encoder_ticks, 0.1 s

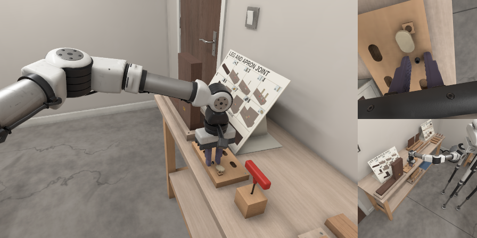R joints -40 95 108 79 81 73 -103, 836 17 34, 0 -1 -100, -91 42 -1, 22. Torso joints 649. Base. Camera 410 -303 507, 57 64 -52, 74 -67 -2
1599,3134,3273,2950,2967,2883,879,22,649,0,0,2048

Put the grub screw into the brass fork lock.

1598,3137,3271,2951,2965,2885,879,22,649,0,0,2048
